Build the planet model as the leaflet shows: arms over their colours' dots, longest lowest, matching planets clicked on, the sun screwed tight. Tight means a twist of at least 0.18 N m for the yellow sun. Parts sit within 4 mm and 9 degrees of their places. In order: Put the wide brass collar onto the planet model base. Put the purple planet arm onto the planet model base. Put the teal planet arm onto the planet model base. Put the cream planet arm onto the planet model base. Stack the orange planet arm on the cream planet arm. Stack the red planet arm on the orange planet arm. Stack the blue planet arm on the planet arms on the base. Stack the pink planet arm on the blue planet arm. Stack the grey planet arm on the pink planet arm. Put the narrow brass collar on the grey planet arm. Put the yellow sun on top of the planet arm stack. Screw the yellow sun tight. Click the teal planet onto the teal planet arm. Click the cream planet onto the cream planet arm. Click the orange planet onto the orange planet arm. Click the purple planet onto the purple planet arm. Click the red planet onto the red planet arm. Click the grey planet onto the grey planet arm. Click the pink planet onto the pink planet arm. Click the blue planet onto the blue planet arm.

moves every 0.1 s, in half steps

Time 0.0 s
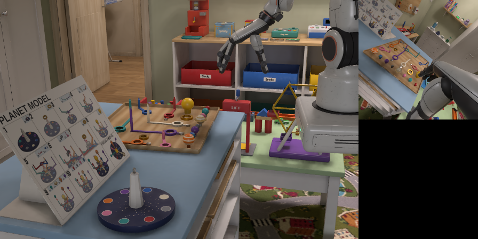C520 R559600672501600501401500515136t521485675i530648677m506649678r482650673l460647646e614476591

hold
B505502500
R501500498 B517505500
R497500498 B530509500
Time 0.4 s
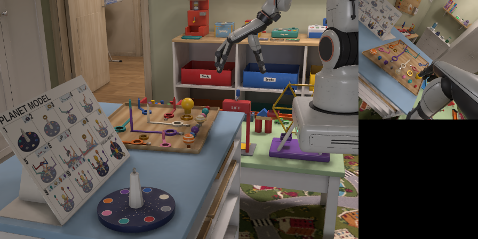C520 R557600671500600500401500515136t521484675i530648677m506649678r482650673l460647646e611476591

B536511500
B532510500
B518506500
hold
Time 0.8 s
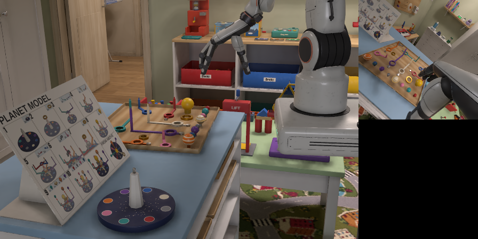C520 R542601669501600501401501515136t521484675i530649677m506649678r482650673l460647646e597476589

hold
hold
hold
hold
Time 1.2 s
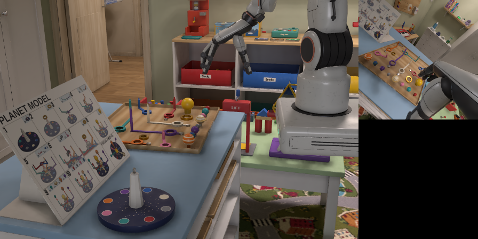C520 R543600669501600500401501515136t521484675i530649677m506649678r482650673l460647646e598476589

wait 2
Ri499500500m500497500
Ri497500500m500473498r500485502l500497502
Ri494500500m501438479r501441491l502469509
Ri493500499m502425446r502417458l509424494
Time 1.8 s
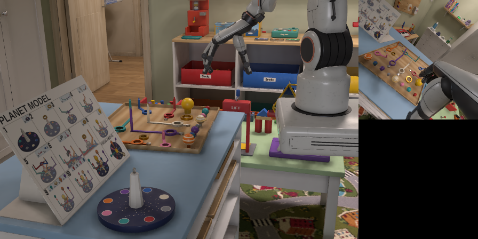C520 R543600669501600500401501515126t521484675i526649677m506614673r482624674l461637651e598476589

Rm503447440r503432425l510415454
Rm502479459r502471436l506448436
Rm501496485l501487452
Rm500499491r501500493l500502483
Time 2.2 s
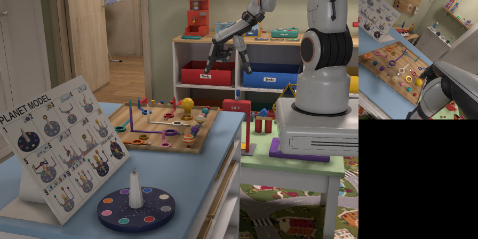C520 R543600669501600501401500515097t521484675i522643678m509562612r485557596l469553592e598476589

Ri500501500r501500498l501502492
R493490500500508500500t500506501i500496500
R484474501497522501500t500511501i500490500
R476456500494534501500t500514501i500488500
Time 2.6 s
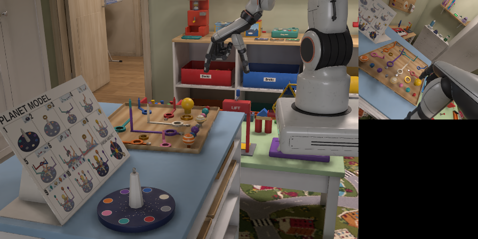C520 R542599670501600500402501520091t522488676i522640678m509562606r486557594l470555585e598476586

R469446503493542503500t500513500i500489500
R466444503495546504500t500512500i500488500
R466442501496546502500t500512500i500488500
R468444500496544502500t500513500i500489500
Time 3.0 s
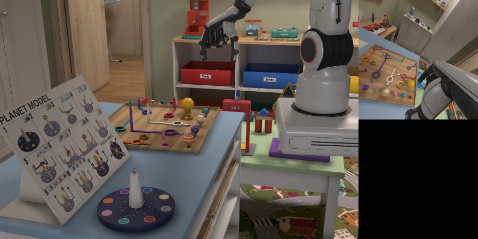C520 R535588670498600495414501550066t522506677i522623678m509562606r486557594l470555585e600474576

R470450501497542505500t500511500i500488494
R472452502497540505500t500509498i500488487
R473454501498536503500t500509493i501488480
R473454501498536503500t500510484i501490485
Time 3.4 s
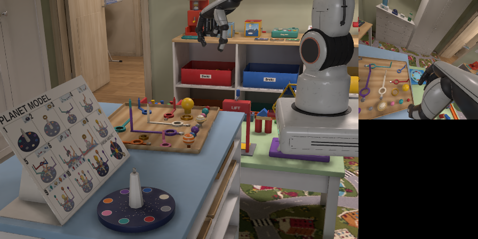C520 R528576671493600493436500577039t522522674i522604664m509562606r486557594l470555585e603474569

R473456501498536503500t500508485i501497492
R474454502498538503500i501497499
R473456501498538503500t501505493i500498500
R470452501497540505500
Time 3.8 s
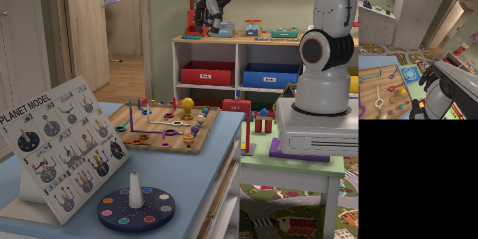C520 R522567671488599494457501590029t522530659i524599657m509562606r486557594l470555585e605474567

R470450501498544506500
R470448501499546504500t501503499
R467444499499546504500
R464442499499548504500t500497502
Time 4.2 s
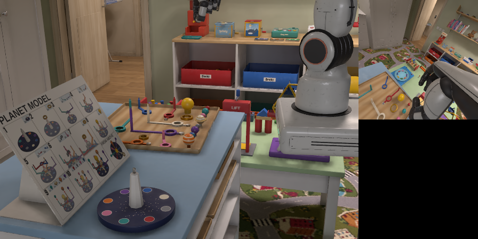C520 R515556672482598498490500599024t523535655i524598657m509561606r486557594l470555585e605474568

R463444501501550506500t500501500
R463444501501550506500
R465446498499546504500
R470454498499540504500
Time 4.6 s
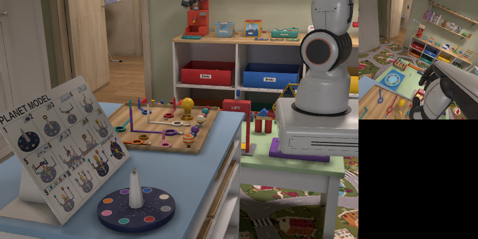C520 R506541673477597508531499595023t524536655i524598657m509561606r486557594l470555585e598474573

R477466499499532504500
R486480500499520502500
R494492498
R498500499498502499500
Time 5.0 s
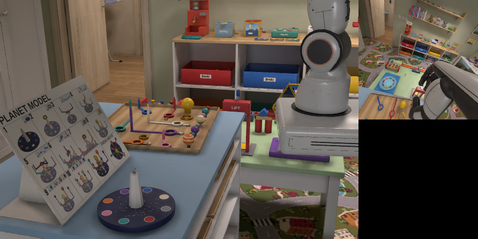C520 R503535673477597513547500588022t524536655i524598657m509561606r486557594l470555585e592475577

hold
hold
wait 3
R504498498
hold
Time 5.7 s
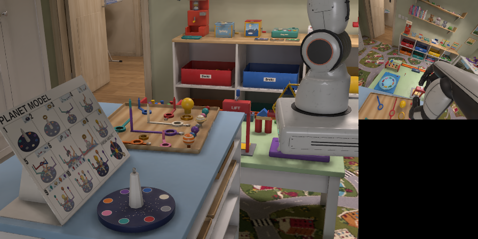C520 R503536673477597512547500588022t524536655i524598657m509561606r486557594l470555585e592475577

hold
hold
R502502501
R503510499e500510500
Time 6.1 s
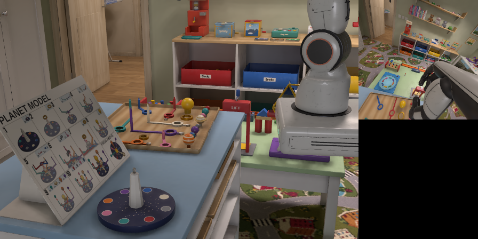C520 R503536673477597512547500588022t524536655i524598657m509561606r486557594l470555585e592475577

R501520498e500524500
R501532498e500536500
R500542500e500540500
R502552501e500540500
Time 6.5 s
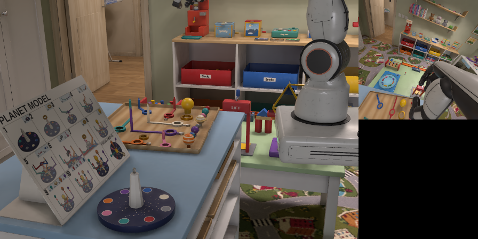C520 R503543673477597512547500588022t524536655i524598657m509561606r486557594l470555585e592482577

R503548499e500540500
R501540498e501540498
R501536498e500540500
R501538498e500540500
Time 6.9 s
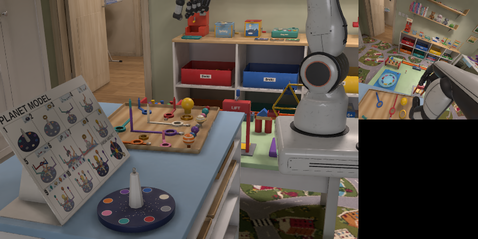C520 R503554673477597512547500588022t524536655i524598657m509561606r486557594l470555585e592491577

R503540499e500542500
R503540499e500542500
R500538500e500540500
R500538500e500540500
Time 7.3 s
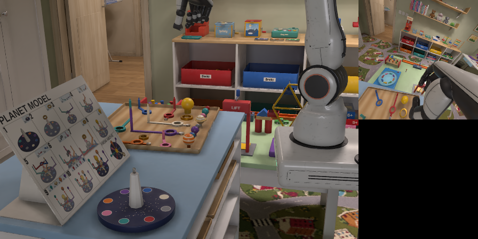C520 R503563673477597512547500588022t524536655i524598657m509561606r486557594l470555585e592500577

R501538498e500540500
R503538499e500540500
R501534498e500538500
R501538498e500540500
